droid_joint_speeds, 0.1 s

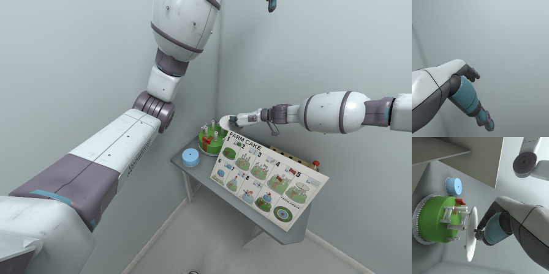R joints 106 43 -125 92 20 27 0, 759 -63 199, 69 48 -54, -49 86 14, 0, tips 21 47 153, 24 71 155, 9 56 78. L joints 83 4 -24 100 36 -84 37, 733 -120 718, 38 -55 -74, -79 22 -57, 119, tips 22 14 152, 30 -130 154, 6 -130 154. Torso joints 558. Base. Camera 122 10 689, 70 9 -71, 13 -99 0

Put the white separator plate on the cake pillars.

[-0.12, -0.27, 0.22, -0.03, 0.07, -0.25, 0.06, 1.00, 0.000, 0.000, 0.000, 0.000, 0.000, 0.000, 0.000, 0.000, 0.000, 0.00, 0.00, 0.00, 0.00, 0.00, 0.00, 0.00, 0.00, 0.000, 0.000, 0.000, 0.000, 0.000, 0.000, 0.000, 0.000, 0.000, 0.000, 0.000, 0.000, 0.00]
